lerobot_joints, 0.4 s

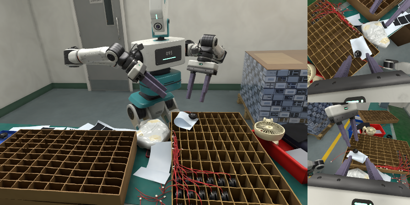R joints -5 102 18 111 -51 56 -33, 471 -291 239, 46 57 -68, 79 -62 1, 55. L joints 88 -6 -62 62 -101 89 -9, 524 -151 187, 11 -40 -91, -96 -28 1, 58. Torso joints 234. Camera 1130 -766 554, -77 49 -41, 56 83 -6
{"right_j1.pos": -5.4, "right_j2.pos": 101.6, "right_j3.pos": 17.8, "right_j4.pos": 111.4, "right_j5.pos": -51.5, "right_j6.pos": 55.6, "right_j7.pos": -33.3, "right_grip.pos": 43, "left_j1.pos": 88.0, "left_j2.pos": -5.5, "left_j3.pos": -62.0, "left_j4.pos": 62.2, "left_j5.pos": -101.3, "left_j6.pos": 89.4, "left_j7.pos": -8.8, "left_grip.pos": 45, "t1.pos": 234.1}

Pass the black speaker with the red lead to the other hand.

{"right_j1.pos": 1.2, "right_j2.pos": 96.2, "right_j3.pos": 15.6, "right_j4.pos": 111.8, "right_j5.pos": -55.6, "right_j6.pos": 60.1, "right_j7.pos": -29.9, "right_grip.pos": 43, "left_j1.pos": 88.6, "left_j2.pos": -7.6, "left_j3.pos": -62.7, "left_j4.pos": 59.0, "left_j5.pos": -101.9, "left_j6.pos": 88.6, "left_j7.pos": -10.1, "left_grip.pos": 45, "t1.pos": 234.1}
